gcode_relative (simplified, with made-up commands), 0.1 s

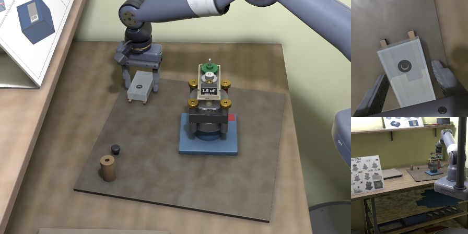R 548 -418 33, 0 0 -100, 85 -53 0, 68. Camera 823 742 942, -23 -72 -65, -95 32 -2

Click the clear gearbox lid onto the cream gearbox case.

G91 G1 X0.0 Y0.0 Z0.0 A0.0 B0.0 C0.0 S27.9
